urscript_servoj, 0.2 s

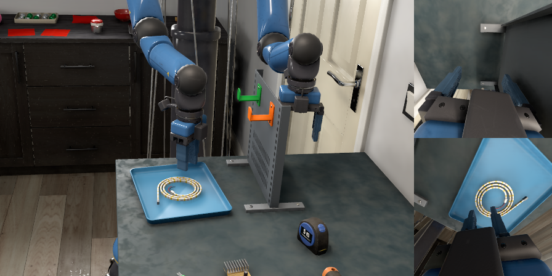R joints -23 35 57 0 -92 -36, 592 5 70, 0 0 -100, 86 -50 0, 35. L joints 6 27 87 0 -114 -6, 578 272 157, 0 0 -100, 0 -100 0, 94. Torso joints 779. Camera 1851 34 749, -90 1 -43, -1 100 5
servoj([-0.4083, 0.6104, 1.0011, -0.0039, -1.6112, -0.6340]) # right
rq_move(161) # right
servoj([0.1132, 0.4636, 1.5244, -0.0001, -1.9882, -0.1131]) # left
rq_move(0) # left
set_torso([0.779])

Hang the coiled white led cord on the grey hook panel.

servoj([-0.4186, 0.6097, 0.9528, -0.0040, -1.5632, -0.6236]) # right
